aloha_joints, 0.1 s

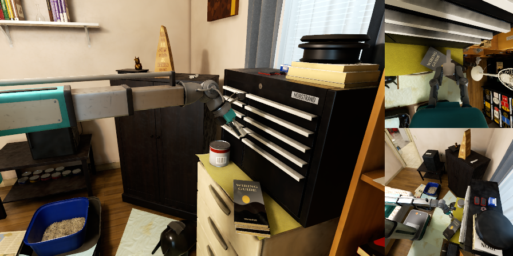R joints 82 129 148 -26 -58 8, 101 -862 286, -29 -58 -76, -93 -2 37, 22. Torso joints 785. Camera -549 -442 583, 88 -32 -35, -34 -94 0
[1.428, 0.129, 0.148, -0.454, -1.013, 0.132, 0.31, 0.785]

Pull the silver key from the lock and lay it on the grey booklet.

[1.496, 0.126, 0.145, -0.255, -0.991, 0.067, 0.18, 0.785]
